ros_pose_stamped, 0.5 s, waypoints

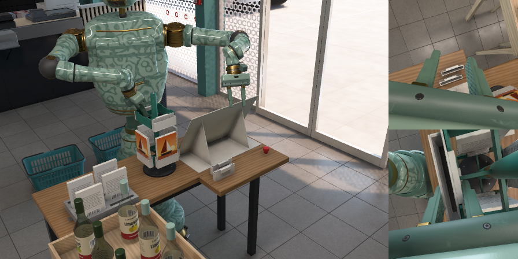R 297 58 1034, -21 35 -91, 86 51 0, 26. L 519 445 1139, 47 0 -88, 0 -100 0, 40. Base. Camera 1939 118 1772, -89 9 -46, 12 99 -3
right_pose: {position: {x: 0.2966, y: 0.0578, z: 1.0339}, orientation: {x: -0.483, y: -0.851, z: -0.101, w: 0.181}}
right_gripper: {position: 0.0265}
left_pose: {position: {x: 0.5193, y: 0.4454, z: 1.1392}, orientation: {x: 0.971, y: 0.000, z: 0.240, w: 0.001}}
left_gripper: {position: 0.0404}
base: {forward: 0.0000, left: 0.0000, turn_left: 0.000}

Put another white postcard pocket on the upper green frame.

right_pose: {position: {x: 0.2973, y: 0.0574, z: 1.0414}, orientation: {x: -0.483, y: -0.851, z: -0.101, w: 0.181}}
right_gripper: {position: 0.0436}
left_pose: {position: {x: 0.4483, y: 0.4821, z: 1.0878}, orientation: {x: 0.960, y: 0.185, z: 0.209, w: -0.038}}
left_gripper: {position: 0.0374}
